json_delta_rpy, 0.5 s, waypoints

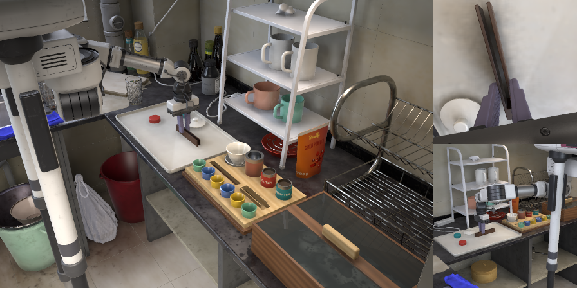R 658 240 33, 0 0 -100, -100 -3 0, 15. Base. Camera 14 -985 784, 46 72 -51, 84 -54 -1

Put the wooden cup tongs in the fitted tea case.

{"arm": {"position": {"x": -0.8, "y": -0.6, "z": 16.5}, "rotation": {"roll": -0.5, "pitch": 0.0, "yaw": -0.3}, "grip": 0.00}, "base": {"forward": -1.0, "left": -0.6, "turn_left": 0.0}}
